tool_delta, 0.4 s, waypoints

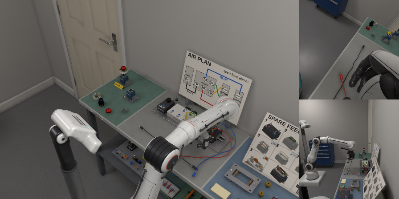R 207 1152 950, 2 98 -22, -76 15 64, 13, tips 24 42 155, 24 92 157, 9 62 105, -14 57 94, -31 56 84. Base. Camera 1307, -1 66 75, 100 1 0

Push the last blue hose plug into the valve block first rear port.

R525465618490530474501t500499500i500500500m500500501r500500499l501500499 B500500500
